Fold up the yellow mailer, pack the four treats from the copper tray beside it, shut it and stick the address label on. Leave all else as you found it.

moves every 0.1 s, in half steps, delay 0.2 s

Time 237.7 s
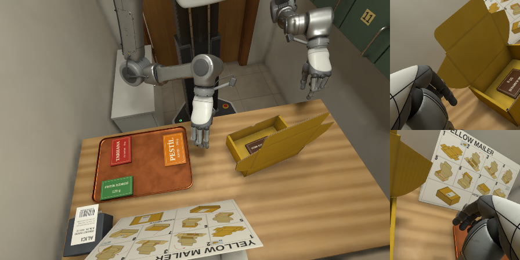C558 R495655338508600495464498407083t511501634i525601635m507600636r489601632e428635405 L592646375501598480496520598027t514479634i516419636m506454580r489456571e592630492

R447508502499538502500e513508527
R451510504499538502500e527512539
R451510504499540502500e536514543
R452510506499540502500e531510534
R453510504499538502500
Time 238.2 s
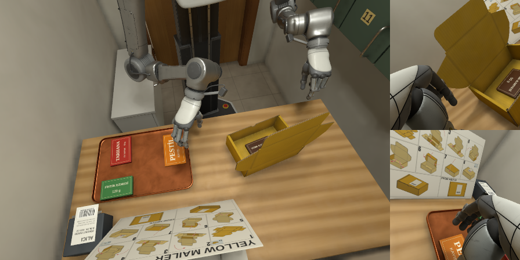C558 R481658338506600493434498425083t511501634i525601635m507600636r489601632e432637414 L592646375501598480496520598027t514479634i516419636m506454580r489456571e592630492

R454512503499538502500
R455514503499538502500
R455516503499538502500
R457516504499538502500
R457520504499538502500
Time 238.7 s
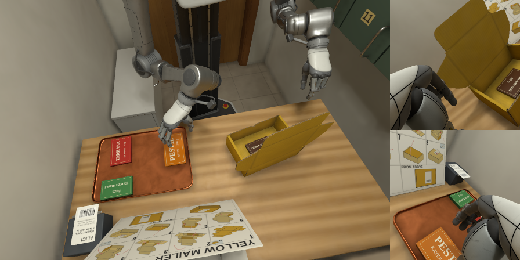C558 R470661339503600491412498452083t511501634i525601635m507600636r489601632e437639420 L592646375501598480496520598027t514479634i516419636m506454580r489456571e592630492

R464532503499538502500
R473556502499538502500
R484564502500534500500
R492540503500520500500
R497512501
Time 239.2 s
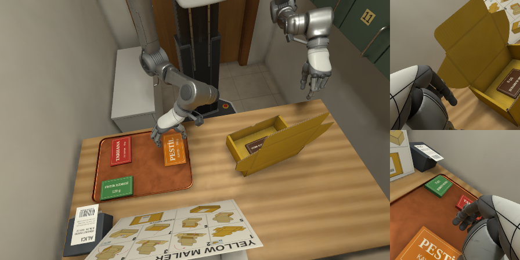C558 R461672339499600491401497484083t511501634i525601635m507600636r489601632e445639423 L592646375501598480496520598027t514479634i516419636m506454580r489456571e592630492

hold
R497498501
hold
Rt500499500m500501500r500501500
R493524501t499496500i500504500m500504500r500505500
R485558500500498500500t499493500i500507500m500508500r500508500
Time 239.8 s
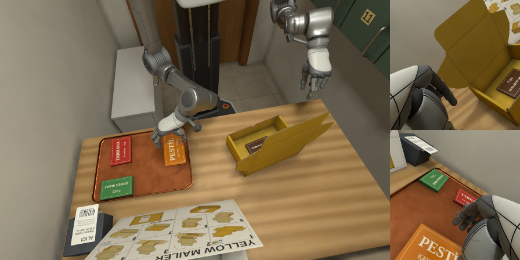C558 R461674339498600491401497486083t511501634i525601635m507600636r489601632e446639423 L592646375501598480496520598027t514479634i516419636m506454580r489456571e592630492

R483566499t499491500i500507501m500510500r500509500
R489548500t499492499i500507500m500508500r500508500
R497528503
R498518504e494498500
R499510502i500501500
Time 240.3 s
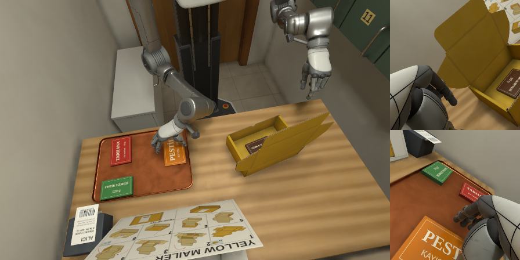C558 R459686339498600491401497486104t509490633i525611635m507612636r489612632e444639425 L592646375501598480496520598027t514479634i516419636m506454580r489456571e592630492

hold
hold
Rt500502501i500501500r500499500
R499498502i500497500m500496500r500496500
Rt500501500r500495500
R497498501t500499500i500495500m500496500
